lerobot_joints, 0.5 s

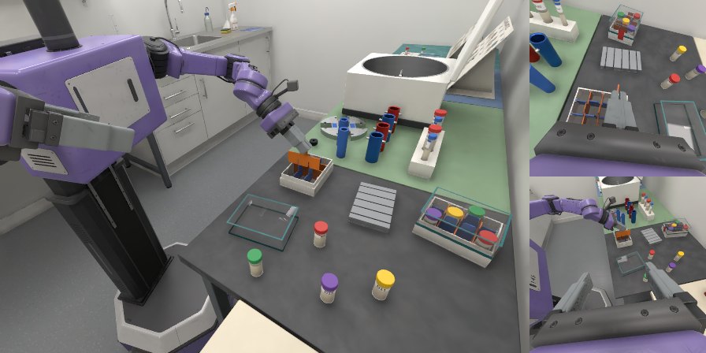R joints 143 108 74 135 105 89 -54, 350 -246 337, 36 74 -57, 91 -40 6, 94. L joints 64 49 109 120 14 79 34, 568 104 125, 72 -22 -66, -30 -96 0, 1. Torso joints 714. Camera 643 -481 482, -25 76 -61, 96 26 -6
{"right_j1.pos": 143.5, "right_j2.pos": 108.0, "right_j3.pos": 74.3, "right_j4.pos": 135.5, "right_j5.pos": 104.6, "right_j6.pos": 89.4, "right_j7.pos": -54.5, "right_grip.pos": 100, "left_j1.pos": 64.4, "left_j2.pos": 49.1, "left_j3.pos": 108.7, "left_j4.pos": 120.3, "left_j5.pos": 13.5, "left_j6.pos": 78.9, "left_j7.pos": 33.8, "left_grip.pos": 1, "t1.pos": 714.5}

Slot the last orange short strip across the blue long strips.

{"right_j1.pos": 143.5, "right_j2.pos": 108.0, "right_j3.pos": 74.3, "right_j4.pos": 135.5, "right_j5.pos": 104.5, "right_j6.pos": 89.4, "right_j7.pos": -54.4, "right_grip.pos": 100, "left_j1.pos": 63.7, "left_j2.pos": 49.3, "left_j3.pos": 108.4, "left_j4.pos": 120.2, "left_j5.pos": 13.2, "left_j6.pos": 78.2, "left_j7.pos": 34.0, "left_grip.pos": 0, "t1.pos": 714.5}
